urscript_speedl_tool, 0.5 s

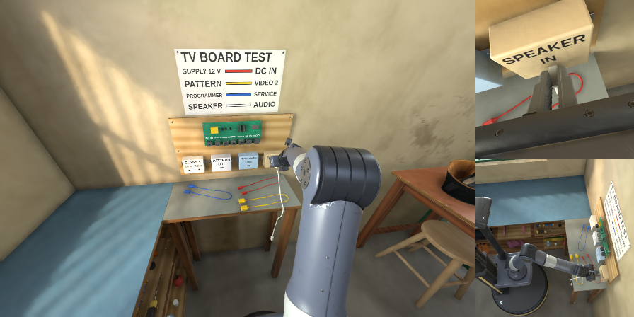R 196 458 674, -9 69 72, 99 0 12, 11. Base. Head -8 32. Camera 1358, 0 53 85, 100 0 0

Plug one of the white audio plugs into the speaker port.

speedl(in_tool([-0.001, 0.000, 0.000, 0.01, 0.00, 0.00]), a=5)
rq_move(200)
set_base([-0.001, 0.000, -0.001])
set_head([0.00, 0.00])
